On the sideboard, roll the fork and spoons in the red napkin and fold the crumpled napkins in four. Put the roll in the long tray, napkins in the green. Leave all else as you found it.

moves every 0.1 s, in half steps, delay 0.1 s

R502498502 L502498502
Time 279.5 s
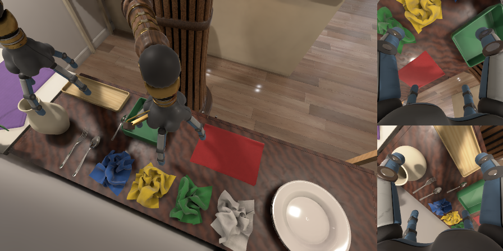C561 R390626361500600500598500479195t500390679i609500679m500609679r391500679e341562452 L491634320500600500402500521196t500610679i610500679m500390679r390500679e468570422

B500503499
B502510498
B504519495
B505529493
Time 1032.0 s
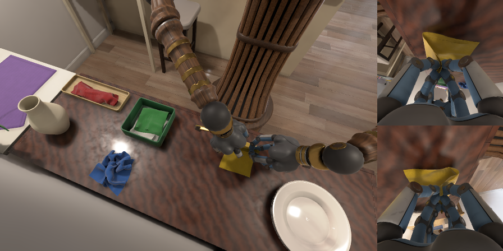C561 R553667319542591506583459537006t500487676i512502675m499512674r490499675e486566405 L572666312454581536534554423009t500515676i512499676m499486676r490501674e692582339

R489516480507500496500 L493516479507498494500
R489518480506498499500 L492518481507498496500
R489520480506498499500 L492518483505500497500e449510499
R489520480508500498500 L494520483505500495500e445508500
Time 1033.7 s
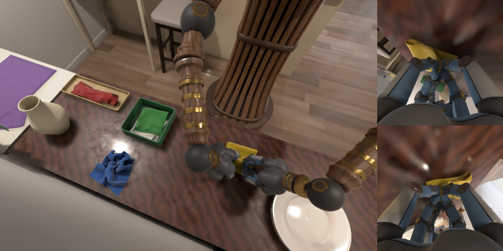C561 R548678306548585521579448532006t500487676i512502675m499512674r490499674e514582391 L567677301459578547540561432009t500514676i512499676m499486676r490500674e666588339

R497494505493500504500t500493502i507498502m501507503r491501503 L504492501494500501500t500506502i506501502m502494502r491500503
R497492503493500504500t500490503i512498504m501511504r486501504 L504494501494500501500t500509503i512501503m502489503r486500504
R497492503494500501500t500491502i512499503m501511503 L502494502493498504500t500509503i512500503r487500504
R499494504494500501500i507500502m501507502r493500502 L500494502493500504500t500505501r492500502
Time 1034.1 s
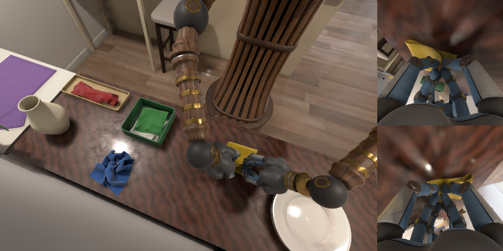C561 R547677305546587517580451534018t500480678i518500677m499518677r482500677e508581393 L568676300458580543540559430019t500520678i517500677m500482677r483500677e670588339

R501496504 L500496500
R498496500496500501500 L500498498498500500500i501500500
R497498497494500501500 L499498496496498501500
R494498493495500503500e514496491 L498496492
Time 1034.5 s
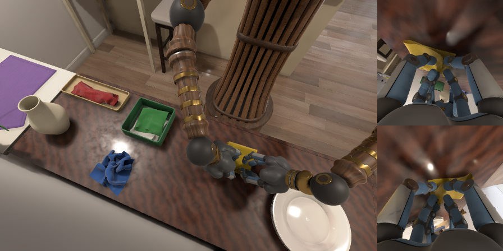C561 R546677305545588514581453536030t500475679i525500679m500525679r476500679e505580394 L567676300457581541539557428030t500525679i525500679m500476679r476500679e672587339

R494496491495500503500 L498496490495500503500
R493494489492500502500 L497498488493500504500
R490496492490500502500 L497498488493500504500
R490496490491500504500 L497498486492500502500
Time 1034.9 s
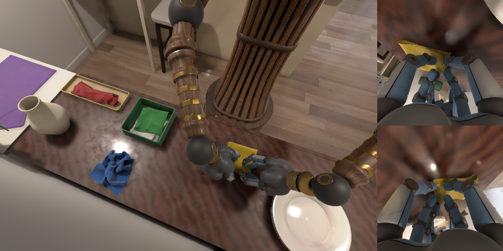C561 R545677302543590510581456538030t500475679i525500679m500525679r476500679e504578394 L567676297455581537538555426030t500525679i525500679m500476679r475500679e673587339

R492494492493500504500 L497498486494500501500e482494500
R492492493493500504500 L497496488495500503500
R491488496492500502500 L497492488493500504500
R494482499494500501500 L500488492492500502500
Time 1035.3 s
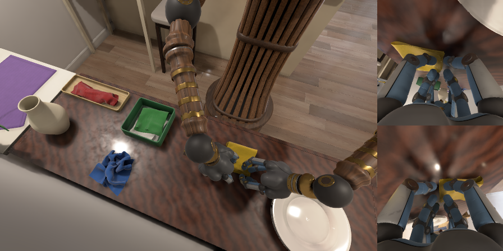C561 R543676300541591504582461541030t500475679i525500679m500525679r476500679e502576395 L566676293454582533537552423030t500525679i525500679m500476679r475500679e672586338

R494480501 L503486493494500501500
R496482501496500501500 L503484495496500501500
R494484499 L502484498497500503500
R496486501498500500500 L502482498497500503500
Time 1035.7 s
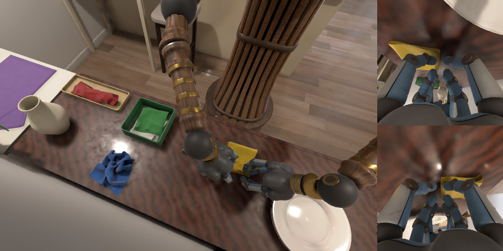C561 R541673299540592501583463542030t500475679i525500679m500525679r476500679e499574397 L566673291453583530536549421030t500525679i525500679m500476679r475500679e674585338

R498490502498500500500 L502484498
L502486498498500500500
R498496502 L502490500
R500496502 L502494500498500500500
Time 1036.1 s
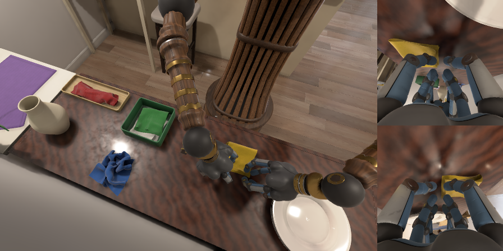C561 R540671298540592500583464543030t500475679i525500679m500525679r476500679e498573398 L566670290452583528535548420030t500525679i525500679m500476679r475500679e676584338

L500496502
hold
hold
hold
R508498507499500506500t500499500i501500500m500501500r498500500 L507492503497500497500
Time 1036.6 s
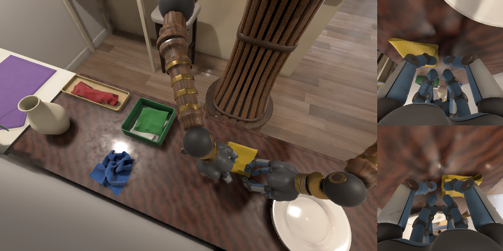C561 R540671298540592500583464543030t500475679i525500679m500525679r476500679e498573397 L566670289451583528535548419030t500525679i525500679m500476679r475500679e677583337

R515498511499500513500t500497500i503500500m500503500r497500500e510482490 L515486503496502493500
R523496513500500516500t500496500i504500500m500504500r496500500e515472484 L525476503494506491500
R530494516500500520500t500498500i503500500m500503500 L530472504493508487500
R533496517499498523500t500496500i505500500m500505500r495500500 L533470501493508485500e501458494
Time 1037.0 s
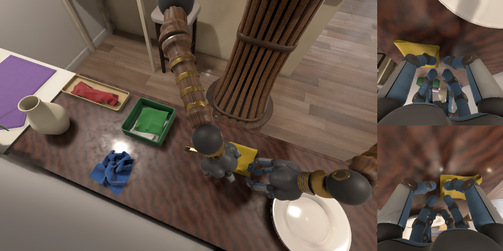C561 R543671300532595500586471543035t500472679i527500679m500527679r473500679e498568397 L570667289456586526536544417030t500525679i525500679m500476679r475500679e679580337

R531496518499498525500t500498500i503500500m500503500r497500500 L535472502491508486500
R531496518501500524500t500495500i505500500m500505500r495500500 L536474506490506490500
R533496517501500522500t500498500i503500500m500503500r497500500 L537480508490504494500t500499500i499500500m500501500r501500500
R533498517499500523500t500494500i506500500m500506500r494500500 L541484507489502496500t500496499i495500498m500505498r505500498
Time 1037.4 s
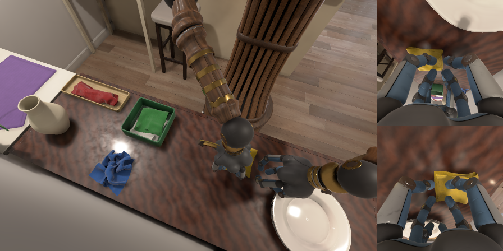C561 R549671303515599500589487543043t500469679i531500679m500531679r469500679e502559393 L578662289465591522535534413030t500525679i525500679m500476679r475500679e684570335

R530500516500498520500t500496500m500504500 L541486511489500496500t500498500i498500500m500501500r502500500e540478503
R525506513501498512500i503500500 L543486511487500499500t500498499i496500498m500504498r504500498e544474505
R519512512 L541486509487500499500t500501501i501500501m500499501r499500501
R517516513 L539490512489500498500
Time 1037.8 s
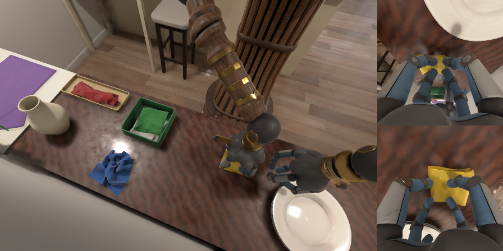C561 R556671306500600500590500544053t500464679i536500679m500536679r464500679e509554389 L587659291467594513535525410025t500522678i522500678m500478678r478500678e695564336

R515516511500500500500e517514492 L538488512489500498500i502500501
R512518508e519512492 L535490509489500498500t500499500i500500501m500500501r500500501
R509516504e517518492 L530492508492500500500i499500500m500501500
R503516505 L520494508494500499500i499500500r501500500
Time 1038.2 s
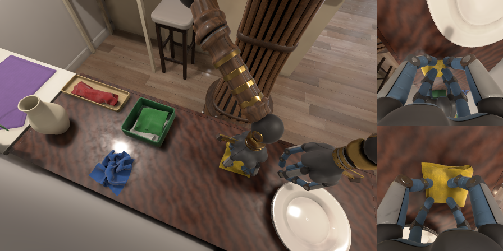C561 R559676308500600500590500544053t500464679i537500679m500536679r463500679e511556388 L596657292469595505535516408026t500523679i523500679m500477679r477500679e705559338

R499512504 L509494504
R497512503
R498510502 L498498502
R501508504
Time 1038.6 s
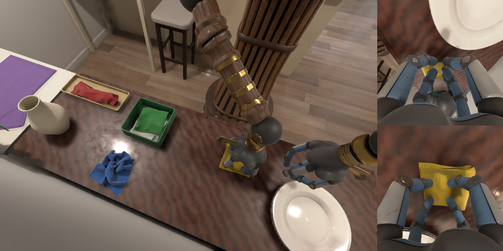C561 R560679308500600500590500544053t500463679i537500679m500536679r463500679e512558387 L599656292469595502536514408024t500522679i522500679m500478679r478500679e709557339

R500504502
R500502502
hold
R499502504
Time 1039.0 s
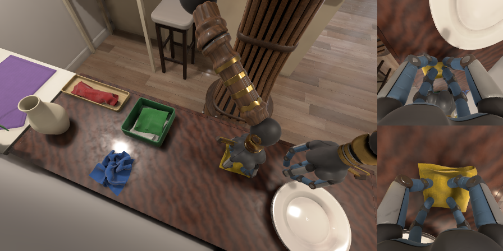C561 R560680308500600500590500544053t500464679i537500679m500536679r464500678e513559387 L599656293469595502536514408024t500522679i522500679m500478679r478500679e709558339

hold
hold
R501502506t500499500m500501500
R503502512r499500501
R506502519
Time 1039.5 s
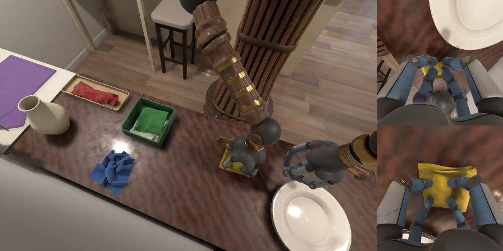C561 R560680308500600500590500544053t500463679i536500679m500536679r463500678e512559387 L599656292469595502536514408024t500522679i522500679m500478679r478500679e709558339

R508502527500502500500m499501501
R509502533i501500501
R512502536502502500500e498496500
R514502536e500496500
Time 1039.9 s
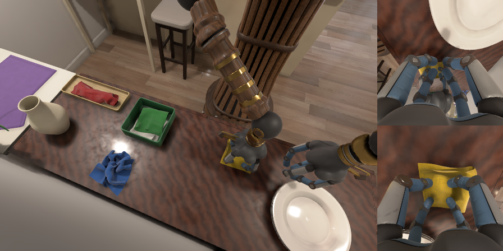C561 R562680312500600499590501543054t500463679i536500679m499536679r463499679e510558388 L599656292469595502536514408024t500522679i522500679m500478679r478500679e709558339

R514502536e497496503
R513504538502502500500m501501500e495500503
R511504539r500501500e495500503
R511502539m501502500e495498503
